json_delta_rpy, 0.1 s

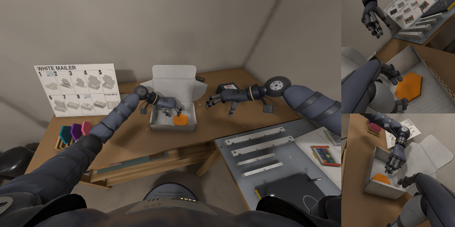R 490 -234 157, 7 19 -98, 35 92 21, 96, tips 15 -12 123, 24 106 124, 6 107 125, -10 41 66, -22 39 60. L 529 -12 61, 0 -32 -95, 1 95 -32, 36, tips 15 -21 124, 23 -73 125, 7 -72 125, -10 -41 65, -22 -40 57. Base. Head 1 52. Camera 126 0 586, 62 1 -79, 1 -100 0

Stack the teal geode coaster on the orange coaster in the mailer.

{"left": {"position": {"x": 0.3, "y": 11.0, "z": 26.1}, "rotation": {"roll": 0.7, "pitch": 0.0, "yaw": 0.2}}}
